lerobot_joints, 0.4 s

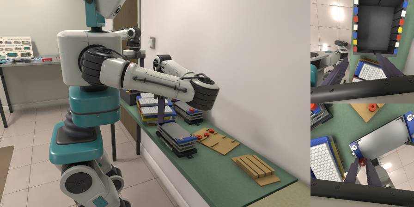R joints 76 28 -82 124 -99 98 124, 320 -72 84, 0 0 -100, -49 -87 0, 24. L joints 92 85 -77 134 101 -101 -19, 300 335 177, 0 0 -100, 94 35 0, 91. Torso joints 345. Base. Camera 1 -863 500, 32 87 -37, 94 -33 2
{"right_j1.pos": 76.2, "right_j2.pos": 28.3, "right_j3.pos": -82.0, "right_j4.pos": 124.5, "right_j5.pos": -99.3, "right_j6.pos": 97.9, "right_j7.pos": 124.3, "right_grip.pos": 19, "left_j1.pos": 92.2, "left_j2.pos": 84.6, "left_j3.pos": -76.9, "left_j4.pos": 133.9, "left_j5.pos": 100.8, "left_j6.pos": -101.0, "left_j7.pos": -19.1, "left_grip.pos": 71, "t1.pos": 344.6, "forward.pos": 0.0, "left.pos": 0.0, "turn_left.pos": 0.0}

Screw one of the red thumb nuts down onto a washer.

{"right_j1.pos": 74.4, "right_j2.pos": 28.0, "right_j3.pos": -80.5, "right_j4.pos": 123.9, "right_j5.pos": -100.0, "right_j6.pos": 99.3, "right_j7.pos": 164.4, "right_grip.pos": 14, "left_j1.pos": 92.0, "left_j2.pos": 84.7, "left_j3.pos": -77.1, "left_j4.pos": 134.0, "left_j5.pos": 100.5, "left_j6.pos": -100.7, "left_j7.pos": -19.1, "left_grip.pos": 71, "t1.pos": 346.4, "forward.pos": 0.0, "left.pos": -0.1, "turn_left.pos": 0.0}
